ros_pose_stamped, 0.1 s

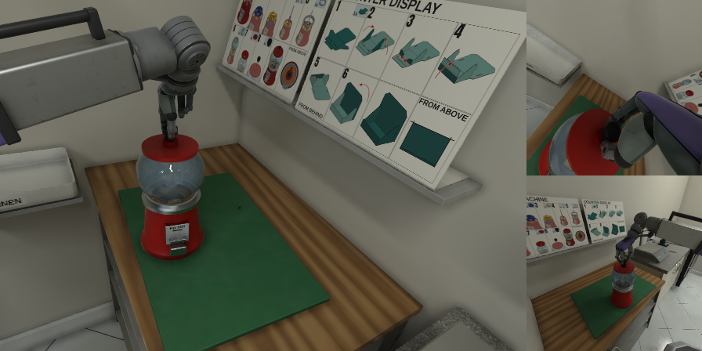R 702 -77 329, 0 0 -100, 60 80 0, 29, tips 15 23 122, 24 66 123, 6 67 123, -9 31 78, -18 32 70. Base. Camera 203 -587 646, 76 40 -51, 52 -84 12
pose: {position: {x: 0.7017, y: -0.0769, z: 0.3290}, orientation: {x: 0.319, y: 0.948, z: -0.001, w: 0.002}}
gripper: {position: 0.0290}
thumb: {thumb_x: 0.0149, thumb_y: 0.0229, thumb_z: 0.1217}
index: {index_x: 0.0241, index_y: 0.0662, index_z: 0.1233}
middle: {middle_x: 0.0060, middle_y: 0.0675, middle_z: 0.1228}
ring: {ring_x: -0.0086, ring_y: 0.0312, ring_z: 0.0782}
little: {little_x: -0.0179, little_y: 0.0320, little_z: 0.0699}
base: {forward: 0.0000, left: 0.0000, turn_left: 0.000}

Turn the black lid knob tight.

pose: {position: {x: 0.7017, y: -0.0777, z: 0.3290}, orientation: {x: 0.329, y: 0.944, z: -0.001, w: 0.001}}
gripper: {position: 0.0120}
thumb: {thumb_x: 0.0159, thumb_y: 0.0384, thumb_z: 0.1178}
index: {index_x: 0.0233, index_y: 0.0584, index_z: 0.1214}
middle: {middle_x: 0.0060, middle_y: 0.0628, middle_z: 0.1209}
ring: {ring_x: -0.0086, ring_y: 0.0302, ring_z: 0.0747}
little: {little_x: -0.0164, little_y: 0.0310, little_z: 0.0658}
base: {forward: -0.0002, left: -0.0001, turn_left: 0.000}
